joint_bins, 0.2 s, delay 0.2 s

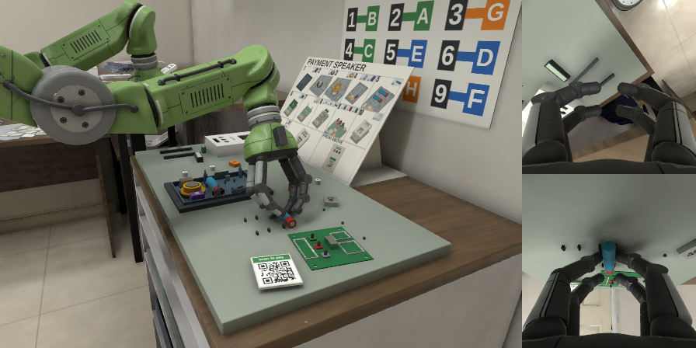R joints -13 -2 54 50 100 134 134, 528 -216 905, 2 -49 -87, 100 5 0, 16, tips 18 -15 147, 18 16 147, -18 17 146, -18 -15 147. L joints 0 -50 79 88 116 141 79, 386 235 965, 13 15 -98, -75 67 0, 20, tips 18 18 131, 18 -18 131, -18 -18 130, -18 18 131. Torso joints 755. Base. Camera 272 -703 1184, 37 85 -36, 92 -40 1

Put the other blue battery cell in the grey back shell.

128 128 128 128 128 128 128 30 128 128 128 128 128 128 128 125 128 128 130 128 128 128 128 128 128 128 128 40 128 128 128 128 128 128 128 128 128 128 128 128 128 128 128 128
